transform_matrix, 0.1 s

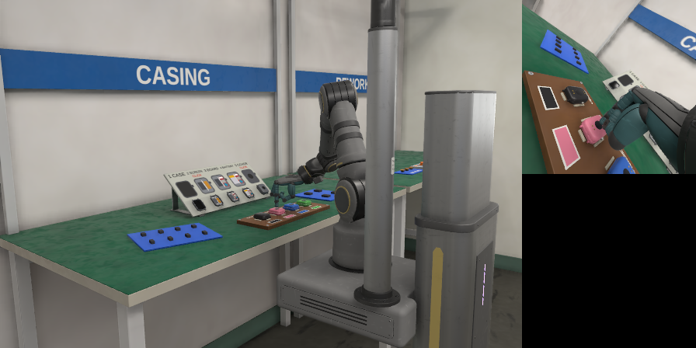R 440 -164 44, 25 24 -94, 82 47 33, 0, tips 18 37 68, 15 39 104, 5 37 62. Base. Camera -432 948 364, 64 -76 -15, -77 -64 -2
matrix: -0.520 0.818 0.246 0.440 0.850 0.467 0.243 -0.164 0.084 0.335 -0.939 0.044; gripper: 0.000; thumb: 0.018 0.037 0.068; index: 0.015 0.039 0.104; middle: 0.005 0.037 0.062
base: 0.000 0.000 0.000

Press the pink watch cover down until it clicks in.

matrix: -0.519 0.819 0.247 0.440 0.851 0.467 0.241 -0.165 0.082 0.335 -0.939 0.032; thumb: 0.018 0.037 0.067; index: 0.014 0.040 0.104
